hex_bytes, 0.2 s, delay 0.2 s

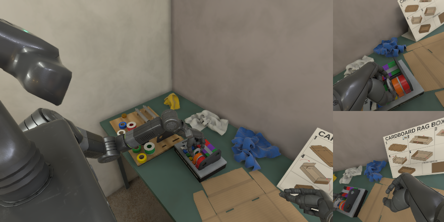R 356 532 274, -52 62 59, 84 26 47, 3, tips 15 33 124, 16 60 125, 6 44 74, -10 40 66, -21 39 60. L 125 635 534, 12 97 -22, -87 0 -49, 24, tips 15 -19 124, 15 -72 126, 6 -44 67, -10 -41 60, -21 -40 54. Base. Camera 741, -2 60 80, 100 3 0

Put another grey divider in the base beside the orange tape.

800800800800800800F6A8008008008008008008008008008008008008008008007F77FD83D800800800E7A800800800800800800800800800800800800800800800800800800
